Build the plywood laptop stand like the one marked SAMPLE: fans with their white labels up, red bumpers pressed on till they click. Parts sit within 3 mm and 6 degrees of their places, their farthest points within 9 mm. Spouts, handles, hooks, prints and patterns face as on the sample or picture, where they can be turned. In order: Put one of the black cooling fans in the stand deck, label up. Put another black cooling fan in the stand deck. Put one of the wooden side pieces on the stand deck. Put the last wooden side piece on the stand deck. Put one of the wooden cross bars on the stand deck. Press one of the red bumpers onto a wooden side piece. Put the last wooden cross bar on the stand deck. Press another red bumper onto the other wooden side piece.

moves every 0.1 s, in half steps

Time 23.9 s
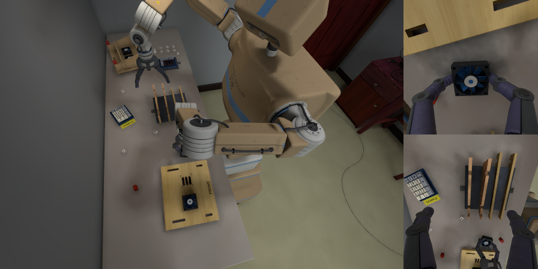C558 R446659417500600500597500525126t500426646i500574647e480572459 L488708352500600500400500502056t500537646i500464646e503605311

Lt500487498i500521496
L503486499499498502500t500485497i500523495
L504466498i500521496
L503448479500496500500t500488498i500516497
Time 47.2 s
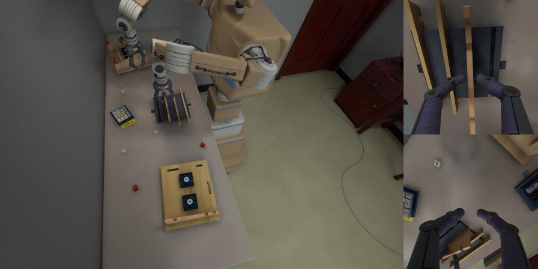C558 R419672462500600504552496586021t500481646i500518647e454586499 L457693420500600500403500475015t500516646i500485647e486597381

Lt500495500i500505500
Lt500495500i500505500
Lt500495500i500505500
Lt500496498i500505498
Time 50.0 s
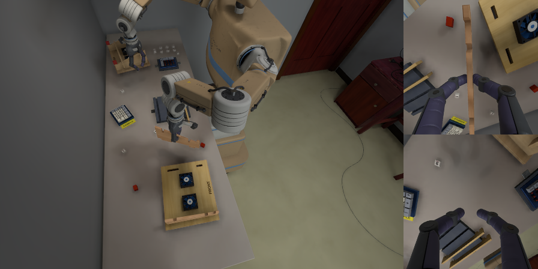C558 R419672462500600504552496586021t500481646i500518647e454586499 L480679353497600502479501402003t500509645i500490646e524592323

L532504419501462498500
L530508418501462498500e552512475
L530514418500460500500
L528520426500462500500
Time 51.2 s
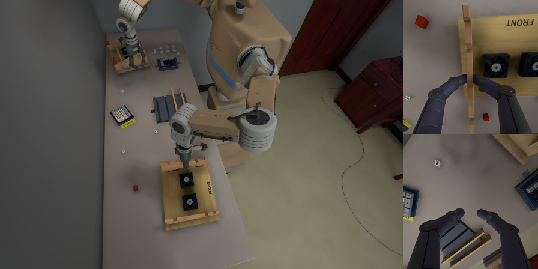C558 R419672462500600504552496586021t500481646i500518647e454587499 L488687328497600502520503402003t500509645i500490646e539599315

L501504503
L501510503500502500500
L501510503
L501508503
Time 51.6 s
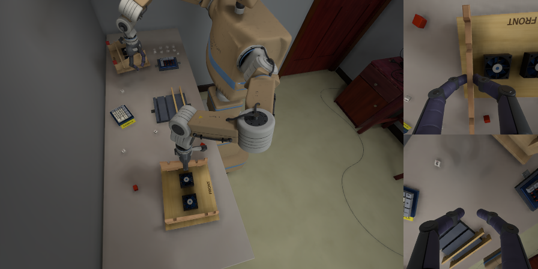C558 R419672462500600504552496586021t500481646i500518647e454587499 L488689328497600502519503402003t500509645i500490646e539600315

L502508501
L503510502
L503512502
L502514501
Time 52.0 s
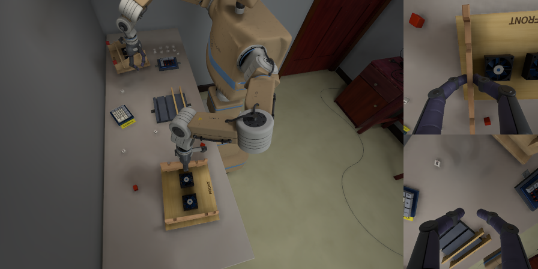C558 R419672462500600504552496586021t500481646i500518647e454587499 L488691328497600502519503402003t500509645i500490646e538601315

L502516501
L503514502
L505510503
hold
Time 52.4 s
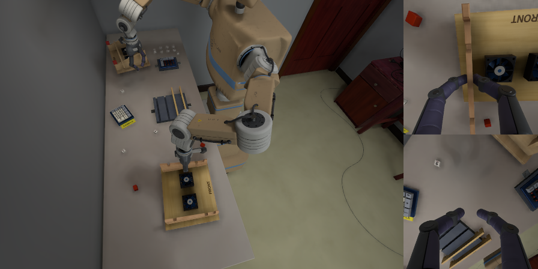C558 R419672462500600504552496586021t500481646i500518647e454587499 L488693328496600502519503402002t500509645i500490645e538602315

L503508502500500500500
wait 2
L503502502
L502492501499500502500
L503482502496500502500
L504472505494500506500
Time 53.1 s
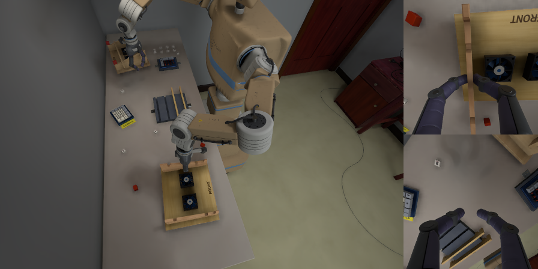C558 R419672461500600504552496586021t500481646i500518647e454587499 L488692328496600501519502402003t500509645i500490646e539602315

L504474505
hold
L501492503
hold
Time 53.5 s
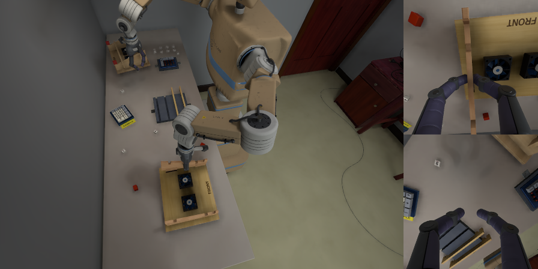C558 R419672462500600504552496586021t500481646i500518647e454586499 L488689328493600500519501402003t500509645i500490646e541601315

hold
hold
L502494504
L501494505
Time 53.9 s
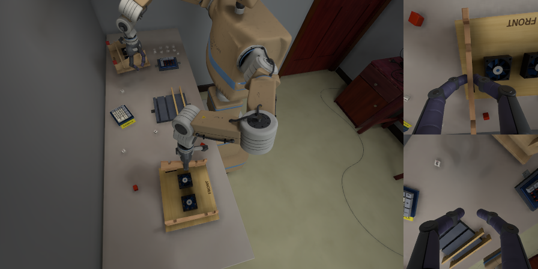C558 R419672462500600504552496586021t500481646i500518647e454586499 L488689328494600500519501402003t500509645i500490646e540601315

hold
hold
hold
L494490499502498485500
L484486495506496474500
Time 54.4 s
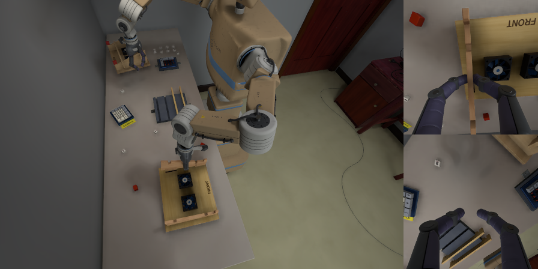C558 R419672462500600504552496586021t500481646i500518647e454587499 L488689328497600500519501402003t500509645i500490646e538600315

L482490499506496478500
L495498501
hold
hold
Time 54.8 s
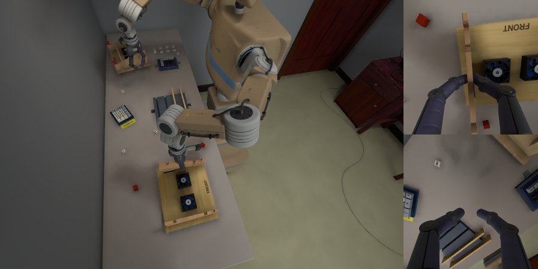C558 R419672462500600504552496586021t500481646i500518647e454586499 L486689328507600503521502402003t500509645i500490646e531599318

hold
hold
L492494502500500484500
L484492500502498469500e407482551
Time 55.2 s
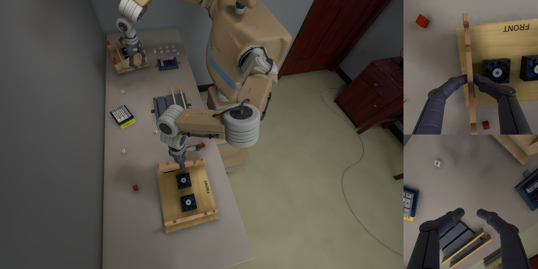C558 R419672462500600504552496585021t500481646i500518647e454587499 L486688328510599503521501402003t500509645i500490646e528599320

L485494502501498475500e420482548
L492498502e461490526
L503500502e489500507
Le492502505
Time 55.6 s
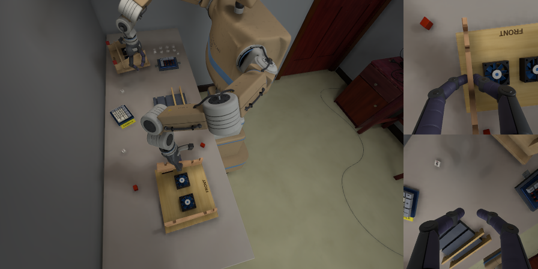C558 R419672462500600504552496586021t500481646i500518647e454586499 L483689328521598504522499403003t500509645i500490646e518597325

hold
hold
L493492500501500482500
L485488498504498470500e404510575
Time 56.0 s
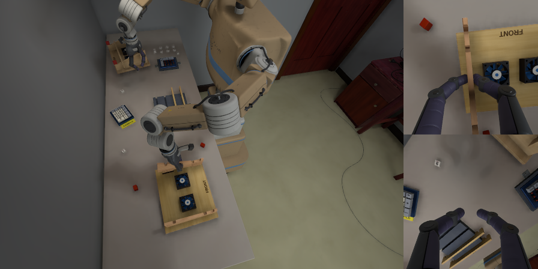C558 R419672462500600504552496586021t500481646i500518647e454586499 L484689327521598504522499403003t500509645i500490646e515597327

L482492503502498478500e416514571
L491498504e459510538
Le489504510
L506496501500500500500
